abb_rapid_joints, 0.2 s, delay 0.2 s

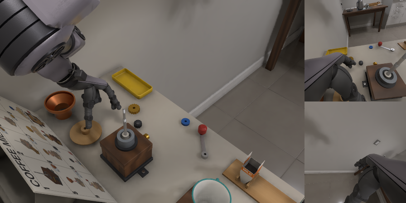R joints -43 117 121 20 -28 99, 487 -386 1170, 0 0 -100, 100 0 0, 96, tips 15 -12 123, 26 105 124, 5 106 125, -16 106 122, -40 102 103. L joints -36 52 96 86 -53 -45, 171 439 872, -41 -16 -90, -76 61 24, 96, tips 15 12 123, 26 -105 124, 5 -106 125, -11 -40 66, -27 -37 60. Torso joints 725. Base. Camera -375 383 1455, 70 -11 -70, -13 -99 2
T_ROB_R: MoveAbsJ [-42.5,116.8,121.0,20.3,-27.7,99.0], vmax, fine, tool0;
T_ROB_R: g_MoveTo 96.0;
T_ROB_R: Set_thumb [15.0,-12.0,123.1];
T_ROB_R: Set_index [25.9,105.4,124.4];
T_ROB_R: Set_middle [5.0,106.3,125.3];
T_ROB_R: Set_ring [-16.1,106.2,121.7];
T_ROB_R: Set_little [-39.7,102.0,103.2];
T_ROB_L: MoveAbsJ [-35.7,52.2,95.9,86.1,-52.9,-45.0], vmax, fine, tool0;
T_ROB_L: g_MoveTo 96.0;
T_ROB_L: Set_thumb [15.1,12.1,123.0];
T_ROB_L: Set_index [25.9,-105.5,124.4];
T_ROB_L: Set_middle [5.0,-106.3,125.3];
T_ROB_L: Set_ring [-11.3,-40.2,66.4];
T_ROB_L: Set_little [-27.0,-37.3,59.6];
Set_torso [725.0];
Set_base [0.0,0.0,0.0];

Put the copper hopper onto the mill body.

T_ROB_R: MoveAbsJ [-42.5,116.8,121.1,20.4,-27.8,98.9], vmax, fine, tool0;
T_ROB_L: MoveAbsJ [-42.0,52.9,97.6,73.6,-31.3,-10.2], vmax, fine, tool0;
T_ROB_L: Set_thumb [15.2,12.4,123.5];
T_ROB_L: Set_index [25.8,-105.6,124.5];
T_ROB_L: Set_middle [5.0,-106.2,125.3];
T_ROB_L: Set_ring [-11.4,-40.2,66.4];
T_ROB_L: Set_little [-27.3,-37.2,59.7];
